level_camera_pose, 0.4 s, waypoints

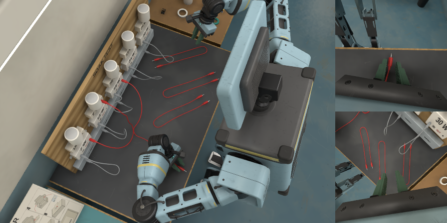R 144 1158 808, -24 96 -15, -55 0 84, 24. L 74 1412 275, 46 83 -32, -58 1 -81, 24. Base. Camera 1446, 1 93 36, 100 -1 0
R536789452476596485445500584024 L518853319546583468442501419024 B500500500

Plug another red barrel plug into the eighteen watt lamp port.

L519858318547583468443501418024
